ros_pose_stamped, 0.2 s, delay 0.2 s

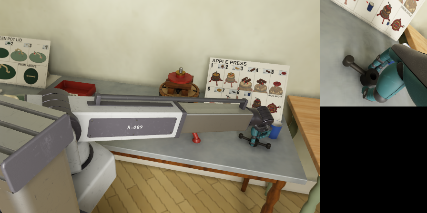R 672 -533 24, 0 0 -100, 98 -20 0, 39, tips 15 14 122, 24 68 123, 6 70 122, -9 31 79, -18 32 70. Base. Camera -342 -429 771, 79 29 -53, 36 -93 3
pose: {position: {x: 0.6721, y: -0.5329, z: 0.0242}, orientation: {x: -0.776, y: -0.631, z: -0.001, w: 0.001}}
gripper: {position: 0.0392}
thumb: {thumb_x: 0.0150, thumb_y: 0.0144, thumb_z: 0.1218}
index: {index_x: 0.0237, index_y: 0.0675, index_z: 0.1233}
middle: {middle_x: 0.0063, middle_y: 0.0697, middle_z: 0.1224}
ring: {ring_x: -0.0087, ring_y: 0.0314, ring_z: 0.0785}
little: {little_x: -0.0181, little_y: 0.0320, little_z: 0.0704}
base: {forward: 0.0000, left: 0.0000, turn_left: 0.000}

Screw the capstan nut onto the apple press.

pose: {position: {x: 0.6716, y: -0.5329, z: 0.0248}, orientation: {x: -0.776, y: -0.631, z: -0.001, w: 0.001}}
gripper: {position: 0.0155}
thumb: {thumb_x: 0.0166, thumb_y: 0.0395, thumb_z: 0.1163}
index: {index_x: 0.0225, index_y: 0.0523, index_z: 0.1197}
middle: {middle_x: 0.0062, middle_y: 0.0556, middle_z: 0.1187}
ring: {ring_x: -0.0086, ring_y: 0.0296, ring_z: 0.0719}
little: {little_x: -0.0157, little_y: 0.0311, little_z: 0.0638}
